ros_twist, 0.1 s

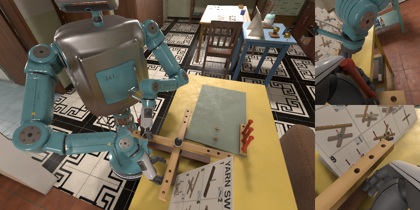R 537 -39 41, 13 71 -69, 80 -48 -35, 39, tips 15 20 124, 21 74 125, 4 74 125. L 357 -28 91, -13 -19 -97, -89 46 3, 12, tips 15 -33 124, 22 -58 125, 4 -61 125. Base. Camera 759 -207 678, -60 41 -69, 59 81 -4

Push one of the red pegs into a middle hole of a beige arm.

right_twist: {linear: {x: 0.000, y: 0.000, z: 0.000}, angular: {x: 0.00, y: 0.00, z: 0.00}}
right_gripper: {position: 0.043}
right_thumb: {thumb_x: 0.000, thumb_y: 0.000, thumb_z: 0.000}
right_index: {index_x: 0.000, index_y: 0.000, index_z: 0.000}
right_middle: {middle_x: 0.000, middle_y: 0.000, middle_z: 0.000}
left_twist: {linear: {x: 0.000, y: -0.003, z: 0.015}, angular: {x: 0.00, y: 0.00, z: 0.00}}
left_gripper: {position: 0.000}
left_thumb: {thumb_x: 0.000, thumb_y: 0.000, thumb_z: 0.000}
left_index: {index_x: 0.000, index_y: 0.000, index_z: 0.000}
left_middle: {middle_x: 0.000, middle_y: 0.000, middle_z: 0.000}
cmd_vel: {linear: {x: 0.000, y: 0.000}, angular: {z: 0.00}}
